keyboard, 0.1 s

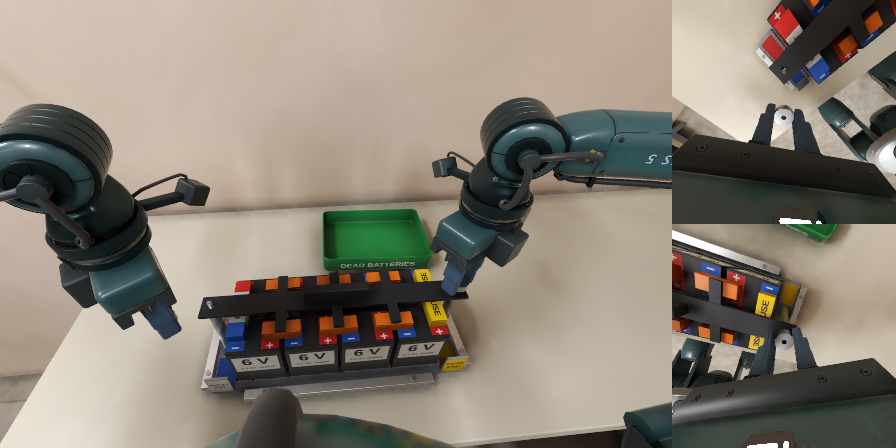R 171 338 260, 0 100 0, 82 0 57, 25. L -202 317 190, -1 100 0, 63 1 -78, 25. Base. Head -10 42. Camera 485, 0 67 74, 100 0 0

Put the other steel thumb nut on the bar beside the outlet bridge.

R> x25 L> d3 r1 w3 q10 x25
